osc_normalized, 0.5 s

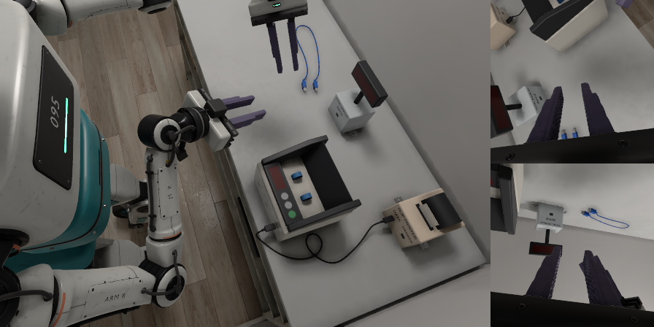R 489 99 219, 82 38 -44, -39 92 7, 36. L 604 209 222, 20 -49 -85, -90 24 -35, 30. Base. Camera 345 -287 797, 14 39 -91, 98 -21 6

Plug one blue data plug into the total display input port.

[0.000, 0.000, 0.000, 0.000, 0.000, 0.000, 0.44, 0.003, -0.003, -0.002, 0.000, 0.000, 0.000, 0.54, 0.737, -0.011, -0.045]
